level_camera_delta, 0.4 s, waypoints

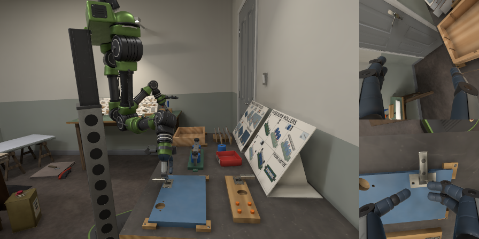R -71 386 743, 2 100 6, 8 -6 99, 30, tips 0 -24 129, 12 23 130, -12 22 130. L -60 198 1574, 76 51 40, -31 83 -47, 126, tips 0 75 145, 12 -74 147, -12 -74 147. Base. Camera 443, -1 20 98, 100 5 0

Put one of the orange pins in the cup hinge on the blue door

R646484410496479501501t500500500i500500500m500500500 L501500499 B500500500
